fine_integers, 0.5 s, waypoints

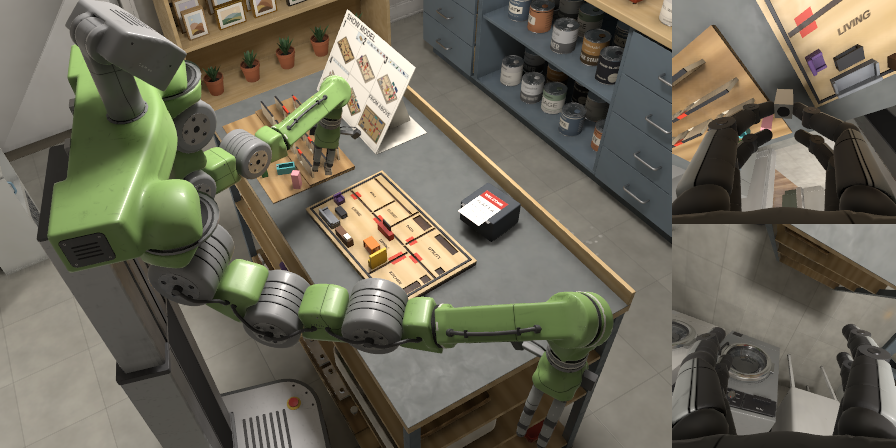R 624 -465 298, 0 0 -100, 76 64 0, 126, tips 18 -74 147, 18 74 147, -18 74 147, -18 -74 147. L 387 458 130, -24 7 -97, -25 -97 -1, 15, tips 18 15 146, 18 -16 147, -18 -22 146, -18 21 146. Base. Camera 244 -926 1353, 8 68 -73, 97 -21 -10
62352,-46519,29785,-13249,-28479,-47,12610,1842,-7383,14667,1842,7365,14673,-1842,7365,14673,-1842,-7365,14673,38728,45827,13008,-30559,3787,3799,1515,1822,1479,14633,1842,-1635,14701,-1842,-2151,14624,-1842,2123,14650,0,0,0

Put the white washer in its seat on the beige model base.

62369,-46573,29806,-13247,-28475,-51,12610,1842,-7381,14669,1842,7362,14675,-1842,7362,14674,-1842,-7362,14675,48082,29822,13308,-28627,10176,3540,71,1815,714,14345,1842,-477,14289,-1842,-2170,14630,-1842,2116,14655,-5,-9,-3
